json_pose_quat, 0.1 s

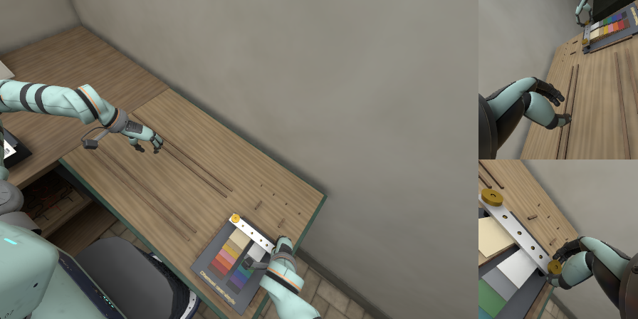R 434 -283 918, -1 -1 -100, 100 8 -1, 27, tips 11 21 104, 20 61 104, 5 60 105. L 401 198 1021, 0 0 -100, -71 71 0, 25, tips 13 -21 104, 20 -58 105, 5 -58 105. Base. Camera 242 -193 1599, 47 24 -85, 61 -79 11
{"right": {"position": [0.434, -0.283, 0.918], "rotation": [0.000, -0.678, -0.735, 0.006], "gripper": 0.027, "thumb": [0.011, 0.021, 0.104], "index": [0.020, 0.061, 0.104], "middle": [0.005, 0.060, 0.105]}, "left": {"position": [0.401, 0.198, 1.021], "rotation": [0.000, 0.381, -0.924, 0.001], "gripper": 0.025, "thumb": [0.013, -0.021, 0.104], "index": [0.020, -0.058, 0.105], "middle": [0.005, -0.058, 0.105]}, "base": [0.000, 0.000, 0.000]}

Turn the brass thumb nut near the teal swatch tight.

{"right": {"position": [0.435, -0.284, 0.919], "rotation": [0.003, -0.514, -0.858, 0.004], "gripper": 0.026, "thumb": [0.011, 0.021, 0.103], "index": [0.020, 0.058, 0.104], "middle": [0.005, 0.059, 0.105]}, "left": {"position": [0.402, 0.198, 1.021]}, "base": [0.000, 0.000, -0.001]}
